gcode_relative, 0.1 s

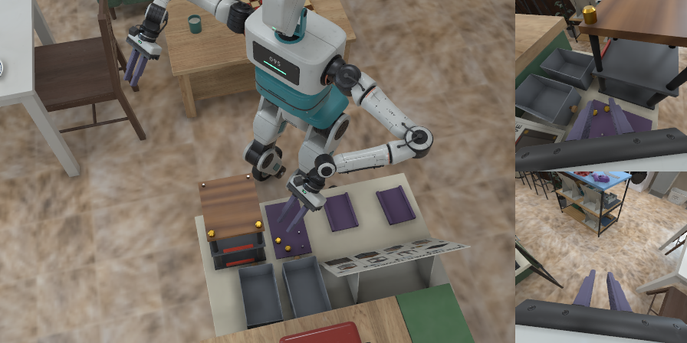R 473 -406 324, 64 -6 -77, -9 -100 0, 28. L 501 329 137, 63 -11 -77, -18 -98 -1, 37. Base. Camera 1153 812 1819, -38 -35 -85, -64 77 -3

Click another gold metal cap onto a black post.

T2 G91 G1 X-1.7 Y-0.9 Z-16.4
